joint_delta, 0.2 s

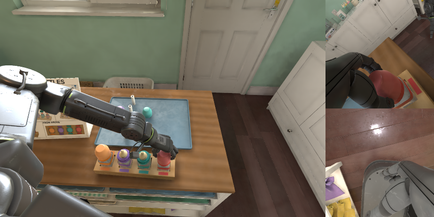R joints 0 26 -72 35 -28 12 -128, 181 -242 505, 47 69 -56, -40 -40 -83, 81, tips 13 -10 103, 18 89 104, 3 90 105, -11 90 102, -24 88 86. L joints 82 56 -121 119 63 -23 3, 383 129 885, 0 0 -100, -34 94 0, 48, tips 12 -8 104, 20 -68 105, 5 -68 104, -9 -36 47, -18 -35 43. Torso joints 800. Base. Head 22 48. Camera 123 29 1469, 62 25 -74, 38 -93 0

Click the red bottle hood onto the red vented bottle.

R500504496508500496504500t500500500i500500500 L503502498502506498496499t500501500i500499500m500500500r500500500l500500500 B500500500 E501500
